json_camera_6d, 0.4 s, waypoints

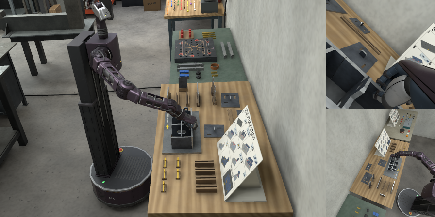R 163 116 1884, 14 82 55, 99 -11 -9, 1, tips 13 33 103, 19 46 105, 5 46 105, -8 34 52, -17 32 46. Base. Camera 1246, -7 -83 -56
{"arm": {"position": [0.163, 0.116, 1.884], "rotation": [0.013, -0.562, 0.827, 0.990, -0.109, -0.089], "gripper": 0.001, "thumb": [0.013, 0.033, 0.103], "index": [0.019, 0.046, 0.105], "middle": [0.005, 0.046, 0.105], "ring": [-0.008, 0.034, 0.052], "little": [-0.017, 0.032, 0.046]}, "base": [0.000, 0.000, 0.000]}

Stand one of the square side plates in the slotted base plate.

{"arm": {"position": [0.162, 0.116, 1.884], "rotation": [0.020, -0.565, 0.825, 0.991, -0.097, -0.091], "gripper": 0.019, "thumb": [0.013, 0.022, 0.103], "index": [0.019, 0.057, 0.105], "middle": [0.005, 0.058, 0.105], "ring": [-0.008, 0.034, 0.053], "little": [-0.017, 0.032, 0.047]}, "base": [0.000, 0.000, 0.000]}
